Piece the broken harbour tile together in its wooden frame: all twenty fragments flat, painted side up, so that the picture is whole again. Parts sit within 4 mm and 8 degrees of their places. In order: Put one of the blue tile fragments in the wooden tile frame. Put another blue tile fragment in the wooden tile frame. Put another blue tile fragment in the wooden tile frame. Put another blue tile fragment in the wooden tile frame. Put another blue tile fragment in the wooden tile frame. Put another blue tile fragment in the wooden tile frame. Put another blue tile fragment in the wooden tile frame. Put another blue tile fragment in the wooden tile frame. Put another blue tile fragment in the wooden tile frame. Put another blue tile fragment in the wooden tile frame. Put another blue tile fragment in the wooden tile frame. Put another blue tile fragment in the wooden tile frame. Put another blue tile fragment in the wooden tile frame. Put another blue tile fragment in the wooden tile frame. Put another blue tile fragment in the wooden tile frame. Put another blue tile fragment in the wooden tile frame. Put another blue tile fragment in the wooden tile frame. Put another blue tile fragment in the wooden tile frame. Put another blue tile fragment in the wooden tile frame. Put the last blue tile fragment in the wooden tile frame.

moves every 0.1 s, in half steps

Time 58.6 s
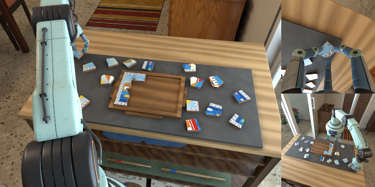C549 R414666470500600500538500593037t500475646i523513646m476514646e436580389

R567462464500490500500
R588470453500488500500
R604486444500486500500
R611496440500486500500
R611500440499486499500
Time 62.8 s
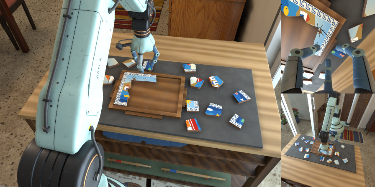C549 R489660438500600500532500595050t500467647i529516646m472517647e475542370

R421508590500592500500
R429516582500586500500
R450524560501564501500
R469530536501538501500
R488532516501516501500
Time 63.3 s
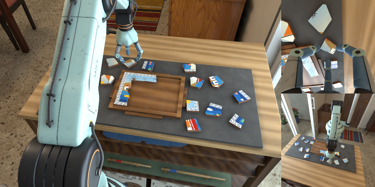C549 R474666454500600499579500561050t500467647i529516646m472517647e467555381

R497532503
R500526500
R500518500
R500510500
hold
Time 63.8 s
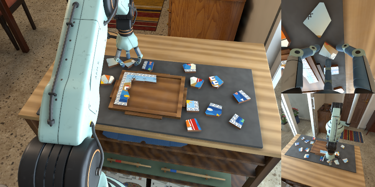C549 R474671454500600500579500561050t500467647i529516646m472517647e467559382

hold
R500500500500502500500
hold
hold
Rt500505500i496498501m505497500
hold
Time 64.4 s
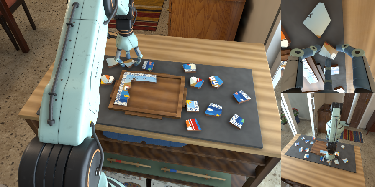C549 R474671454500600500580500560045t500470647i527516647m474515647e467559382

Rt500505500i496498500m505497500
Rt500505500i495497500m505497500
Rt500501500i495497500m501499500
Rt500502499i498499499m502498499
Rt500505498i495497497m507496497
Rt500507497i493496496m510495496
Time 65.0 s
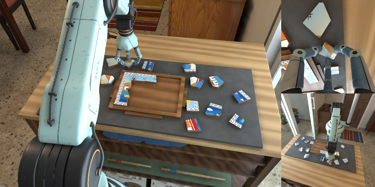C549 R474671454500600500580500560036t500474646i523513646m478512647e467559382

Rt500506498m509496497
hold
Rt500503500i493497498m507496497
R500502500t500503499i492496497m509496496
Ri491496497m510495496
R500500500t500504498i490495496
hold
R500498500t500503499i491497497m509496496
Rt500502500i493498498m507497498
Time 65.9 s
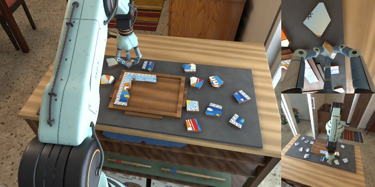C549 R474671454500600500580500560031t500478645i522511646m479510646e467559382

R500496500
R500496500m507498497
R500496500
R500496500
R500490500
